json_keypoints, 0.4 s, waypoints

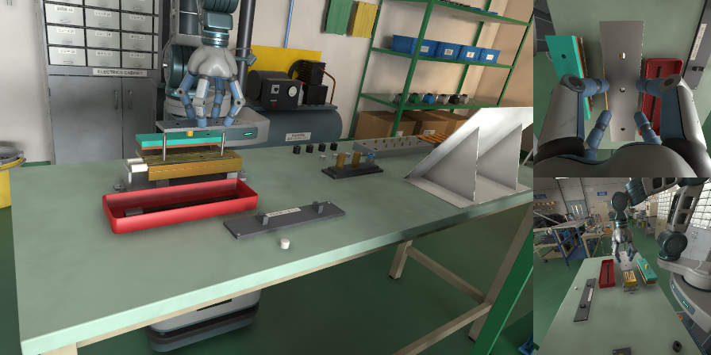R 414 -148 168, 0 0 -100, 75 -67 0, 68, tips 0 -42 157, 43 0 158, 0 45 157, -41 0 157. Base. Camera 1212 -486 404, -77 50 -40, 49 86 14
{"arm": {"points": [413.8, -147.9, 287.6, 381.5, -118.8, 167.5, 447.0, -177.3, 167.8], "thumb": [0.0, -42.4, 157.3], "index": [43.2, 0.0, 157.7], "middle": [0.0, 44.5, 156.6], "ring": [-41.4, 0.0, 157.4]}, "base": [0.0, 0.0, 0.000]}

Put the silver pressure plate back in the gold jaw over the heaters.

{"arm": {"points": [399.0, -171.8, 278.9, 372.1, -147.9, 158.7, 426.3, -196.7, 159.0], "thumb": [0.0, -20.4, 149.3], "index": [9.2, 0.0, 143.7], "middle": [0.0, 16.5, 146.6], "ring": [-9.4, 0.0, 144.4]}}
